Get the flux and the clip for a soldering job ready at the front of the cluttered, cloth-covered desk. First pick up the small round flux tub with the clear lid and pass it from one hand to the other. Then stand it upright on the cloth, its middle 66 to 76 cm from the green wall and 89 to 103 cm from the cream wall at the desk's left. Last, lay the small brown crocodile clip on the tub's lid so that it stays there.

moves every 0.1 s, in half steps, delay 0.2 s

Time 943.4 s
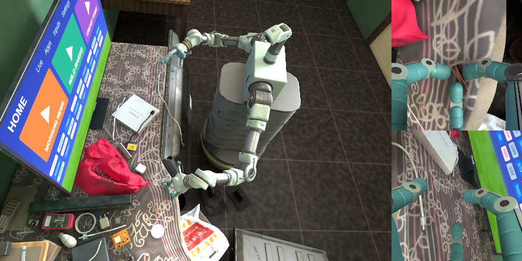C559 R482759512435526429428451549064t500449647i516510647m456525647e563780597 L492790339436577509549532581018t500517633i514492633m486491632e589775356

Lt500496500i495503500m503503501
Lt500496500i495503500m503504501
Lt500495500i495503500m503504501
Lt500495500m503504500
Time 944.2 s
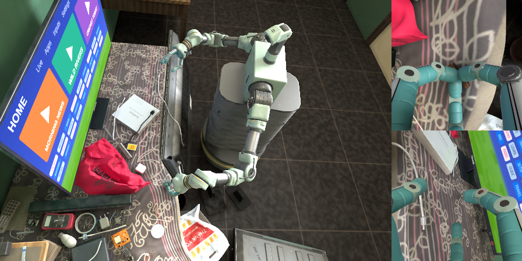C559 R482759512435526429428451549064t500449647i516510647m456525647e563780597 L492790339436577509550532581001t500511633i506497634m493494634e589775356

L502448501i495502496m504504496
L503430495i497501497m504503497
L500428470500492500500i497501498e487448482
L495438441500480500500e479448484
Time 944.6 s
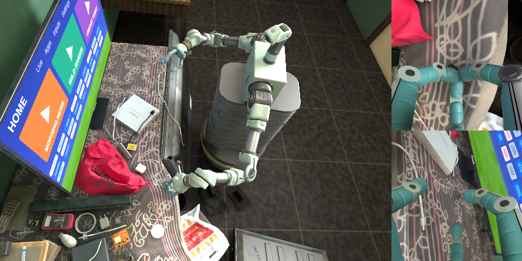C559 R482759512435526429428451548064t500449647i516510647m456525647e563780597 L492787339437577508549532581000t500510633i505498632m492495633e589772355

L488462415500468500500
L485480398500460500500
L485494391500458500500m504503497
L485496391499456502500t500496498i496502498
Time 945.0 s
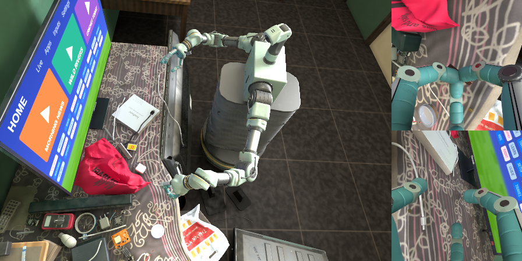C559 R482759512435526429428451549064t500449647i516510647m456525647e563780597 L490776329436577501540532586000t500510633i505498632m492495633e586763352

L485496398497458501500i496502497m505504496
L486496405497462501500i495502497
L489494413497464501500
L490496420499468502500
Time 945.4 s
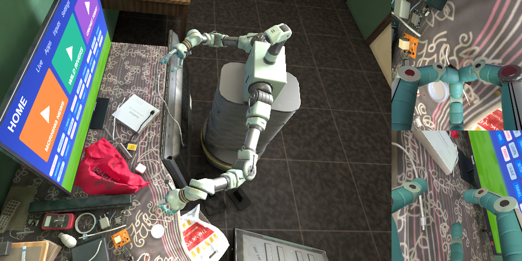C559 R482759512435526429428451549064t500449647i516510647m456525647e563780597 L487776307439577483513531594000t500510633i505498632m492495633e579752351

L489496429499470502500t500496497
L489496443497476501500
L492494460498482499500
L494496481498490499500
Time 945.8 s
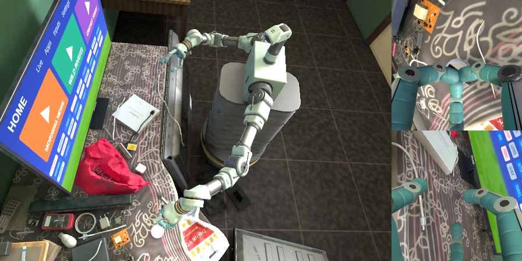C559 R482759512435526429428451549064t500449647i516510647m456525647e563780597 L485776292442577472496531595000t500510633i505498632m492495633e570749354

Lt500497498i496502498
L501496503i497501498m504503497
hold
hold
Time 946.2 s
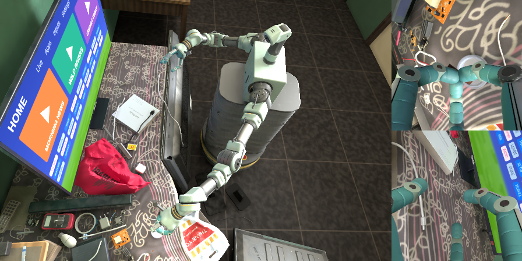C559 R482759512435526429428451549064t500449647i516510647m456525647e563780597 L483775287445577467488532594000t500510633i505498632m492495633e563745357

hold
hold
L504496505
hold
hold
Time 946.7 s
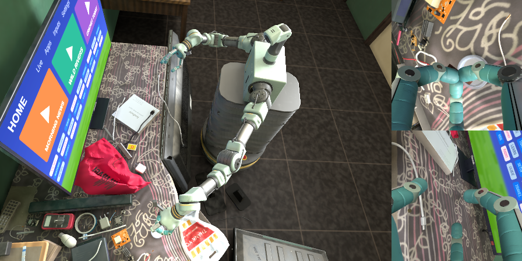C559 R482759512435526429428451549064t500449647i516510647m456525647e563780597 L483775287445577467488532594000t500510633i505498632m492495633e563745357

hold
L503510504
L503524504
L503530504
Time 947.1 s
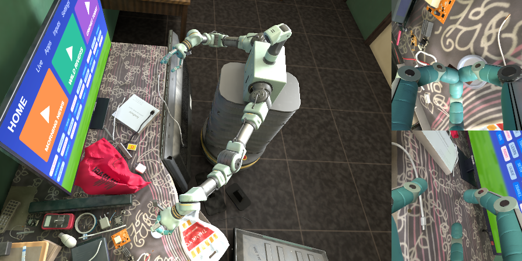C559 R482759512435526429428451548064t500449647i516510647m456525647e563780597 L484775287445577467488532594000t500510633i505498632m492495633e563745356

L505528503
L505522503
L504516505
L503506504
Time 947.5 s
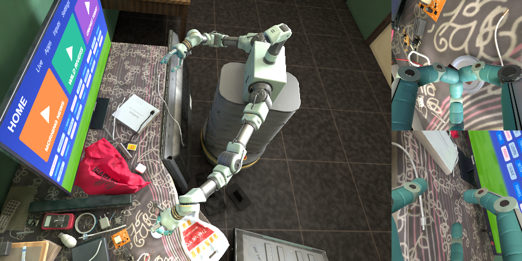C559 R482759512435526429428451548064t500449647i516510647m456525647e563780597 L484781287445577467488532594000t500510633i505498632m492495633e564748356

hold
Li496502498
Li497502498
hold
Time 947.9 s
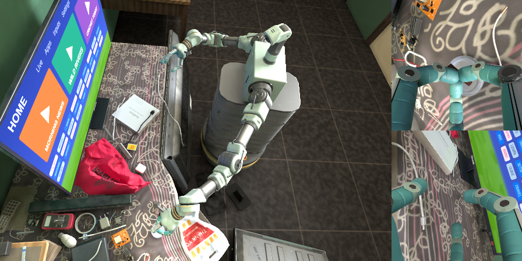C559 R482759512435526429428451549064t500449647i516510647m456525647e563780597 L484783287445577467488532594000t500510633i505498632m492494633e564749356

hold
hold
Lt500498498i498501498m503503497
Lt500502499i503498499m499501498
Lt500506500i508495500m494498499
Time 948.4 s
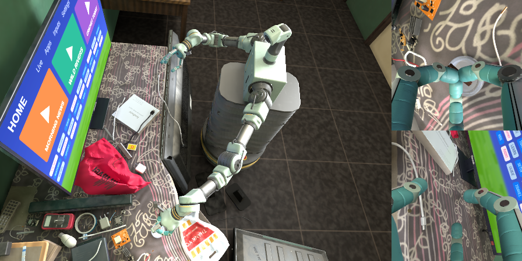C559 R482759512435526429428451549064t500449647i516510647m456525647e563780597 L484783287445577467488532594000t500510633i505498632m492494633e564749356

Lt500507501i509494501m493497500
Lt500505500
hold
Li502499500
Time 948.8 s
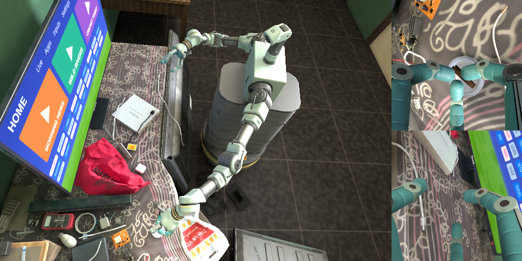C559 R482759512435526429428451548064t500449647i516510647m456525647e563780597 L484783287445577467488532594013t500516633i512493632m487493632e564749356

hold
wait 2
L504484502t500508501i507496500m493496500
L504468505t500514501i512493500m488493500
L509452509
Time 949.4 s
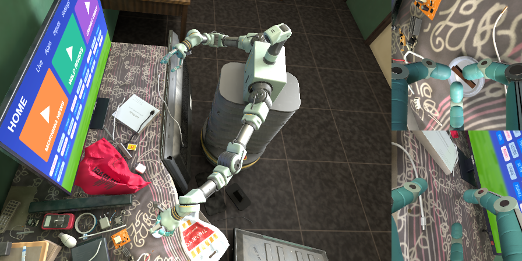C559 R482759512435526429428451548064t500449647i516510647m456525647e563780597 L484783287445577467488532594020t500518632i516491633m484491633e564749356

L514440516
L526432529
L537426542
L546424551
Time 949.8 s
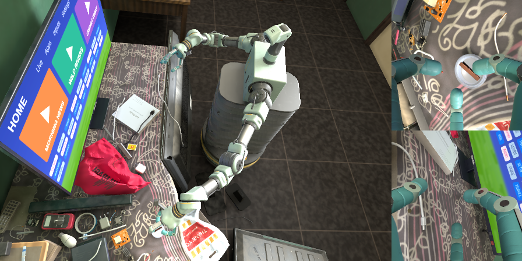C559 R482759512435526429428451549064t500449647i516510647m456525647e563780597 L485775288445577467488532594044t500530633i526485633m474485633e566747355

L546424555
L542430553e550482481
L537438546e527496491
L531452536e515504497
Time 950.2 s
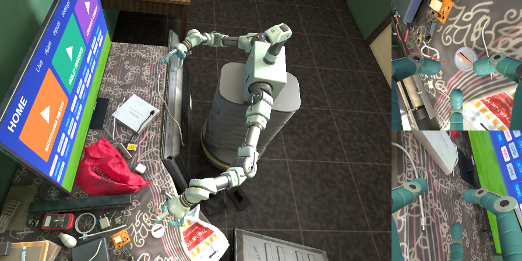C559 R482759512435526429428451548064t500449647i516510647m456525647e563780597 L492761297445577466488533594046t500531633i527485633m473484633e579745350

R502498501 L525462526
L518476518
hold
hold
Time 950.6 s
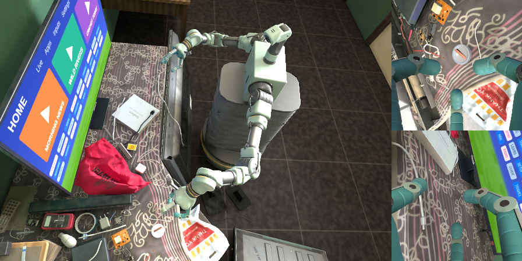C559 R482759512435526429428451549064t500449647i516510647m456525647e563780597 L497753303445577467488532594046t500531633i527485633m473484633e583745348

hold
hold
hold
hold
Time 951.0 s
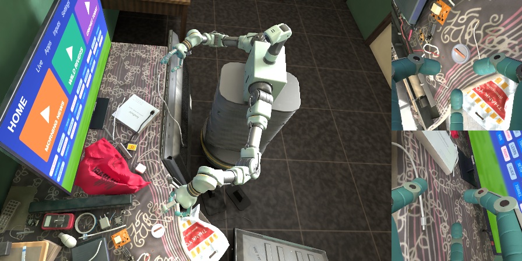C559 R482759512435526429428451548064t500449647i516510647m456525647e563780597 L497752304445577467488532594046t500531633i527485633m473484633e583745348

L504496502
hold
hold
hold
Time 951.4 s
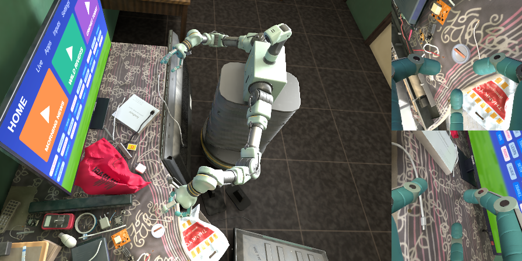C559 R482759512435526429428451548064t500449647i516510647m456525647e563780597 L497752303445577467488532594046t500531633i527485633m473484633e583745348

done
